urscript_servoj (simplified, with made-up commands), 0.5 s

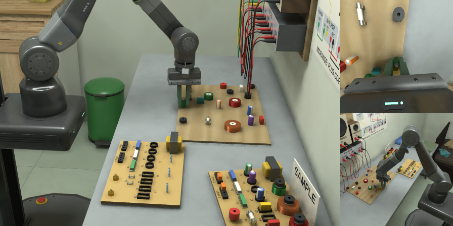R joints -22 45 94 0 41 103, 520 120 34, 0 0 -100, -99 -17 0, 17. Torso joints 405. Base. Camera 565 -1333 735, -6 89 -46, 100 7 1
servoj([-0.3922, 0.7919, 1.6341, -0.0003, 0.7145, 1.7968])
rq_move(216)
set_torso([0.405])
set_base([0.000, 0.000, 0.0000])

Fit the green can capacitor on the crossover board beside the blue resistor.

servoj([-0.3806, 0.6938, 1.6259, -0.0005, 0.8210, 1.7635])
rq_move(230)
